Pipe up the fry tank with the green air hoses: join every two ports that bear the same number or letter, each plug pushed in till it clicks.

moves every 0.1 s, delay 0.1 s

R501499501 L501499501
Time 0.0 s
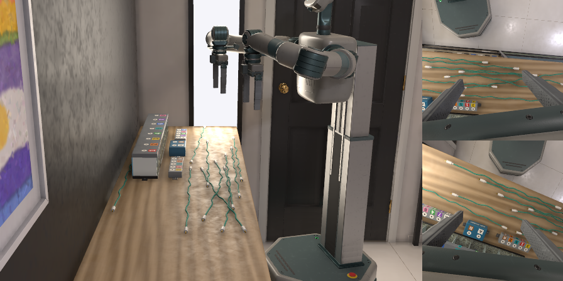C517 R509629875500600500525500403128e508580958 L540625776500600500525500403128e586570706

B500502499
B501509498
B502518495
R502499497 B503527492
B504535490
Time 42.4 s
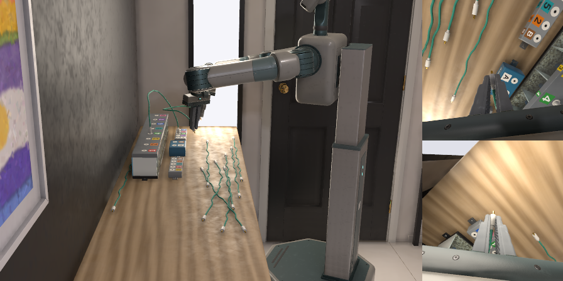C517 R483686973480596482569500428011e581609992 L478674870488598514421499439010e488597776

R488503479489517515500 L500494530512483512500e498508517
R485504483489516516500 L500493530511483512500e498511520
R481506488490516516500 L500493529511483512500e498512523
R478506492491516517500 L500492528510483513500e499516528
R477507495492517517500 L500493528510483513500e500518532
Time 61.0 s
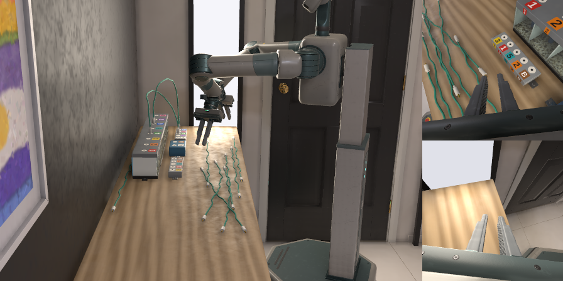C517 R521685962523578558593500463023e560594977 L487684834476578442408500538022e491589800

B477493567
R501499500 B476492570
B477492569
B480493563
B483495553
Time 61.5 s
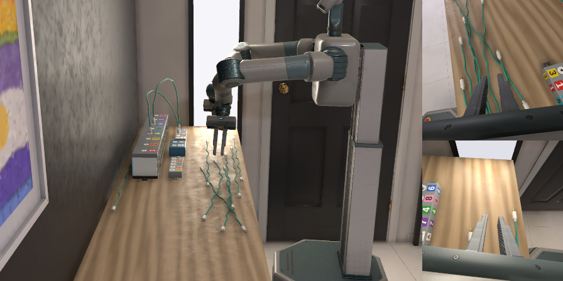C517 R508684927507578562599500489023e542594954 L510684794492578438401500512022e519589766

B487496541
B492498526
hold
hold
R500501501 L500500501 B500500500
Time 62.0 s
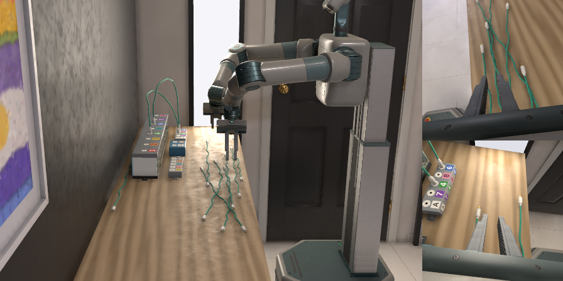C517 R505684912500578563600501499023e535594940 L521684781499578437400500502022e537589751

R497504500 L497501500
R493510500 L492504499
R484521500 L482510500
R475531501 L472516500
R473533501500499500500 L463520501
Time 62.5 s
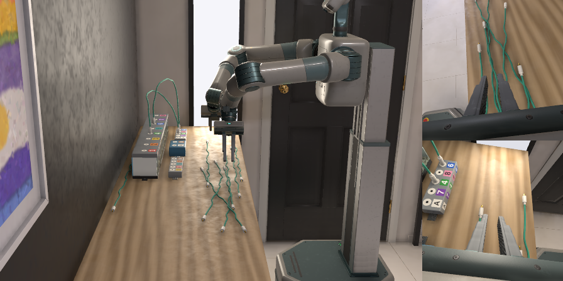C517 R502689912500578563600500499023e535596939 L517686780499578437400500501022e537590752

R477528501 L460522501
R486517500500499500500 L460522500
L462520500
L470516500
L478511501
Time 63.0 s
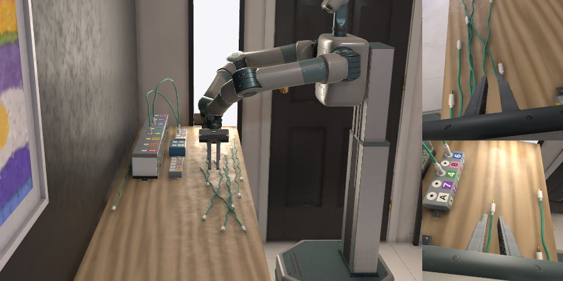C517 R494698912500578563600500500023e534603933 L501695780500578437400501501022e535596759

L488506501
hold
hold
hold
hold
R501503508502500500500 L500503490497501500497e500502503
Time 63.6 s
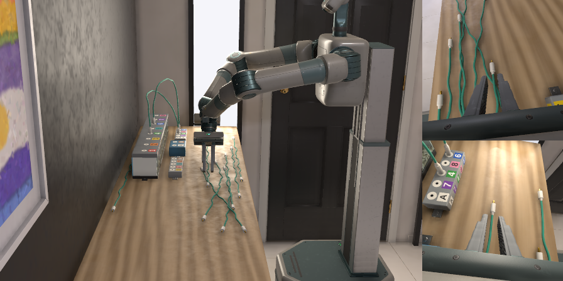C517 R494698912500578563600500500023e534603933 L497698781499578437400500501022e535599762

R501508516504500500500 L499507479494502501500e500505503
R501514527507501500500 L499512470492503501500
R501518532509501500500 L499514467492503501500
R501519528 L500515473494502500500
R502517519505500500500 L499514483496501500500
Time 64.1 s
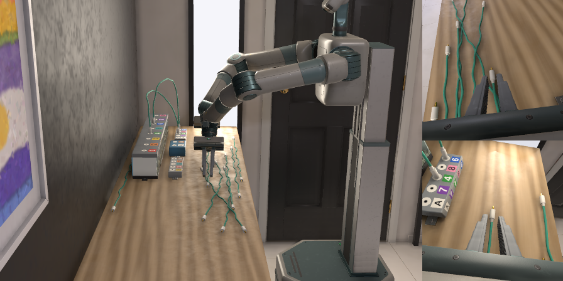C517 R494702919501574568600500499023e535606933 L496701773497573432400500504019e535601761

R501514510 L497511492
R501510505 L494507497
R501506502 L493504499
L494505500
L497506501
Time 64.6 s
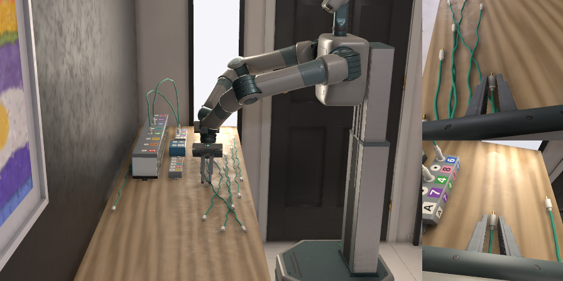C517 R494708924501571571600500499023e536611932 L494705768497570429400500505019e536605762

L500507501
hold
hold
hold
hold
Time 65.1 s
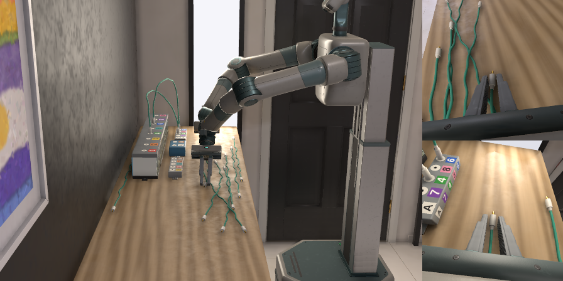C517 R494708924501571571600500499023e536611932 L493707769497570429400500505019e536606763

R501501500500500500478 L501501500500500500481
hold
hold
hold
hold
